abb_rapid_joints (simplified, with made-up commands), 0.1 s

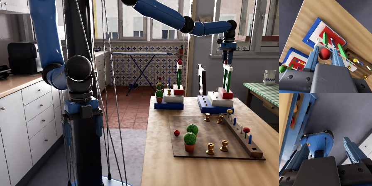R joints 0 8 101 0 -109 0, 480 -216 166, 0 0 -100, 0 -100 0, 94. L joints 75 60 35 1 -96 0, 249 845 298, 1 -1 -100, 97 -25 2, 36. Torso joints 830. Base. Camera 1123 -431 495, -80 54 -27, 56 83 0
T_ROB_R: MoveAbsJ [0.0,8.1,101.0,0.0,-109.2,0.0], v10, fine, tool0;
T_ROB_R: g_MoveTo 94.0;
T_ROB_L: MoveAbsJ [75.3,60.4,35.3,0.9,-96.1,0.1], v10, fine, tool0;
T_ROB_L: g_MoveTo 36.4;
Set_torso [829.7];
Set_base [0.0,0.0,0.0];

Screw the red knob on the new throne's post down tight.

T_ROB_L: MoveAbsJ [75.3,60.3,35.7,1.0,-96.4,26.5], v20, fine, tool0;
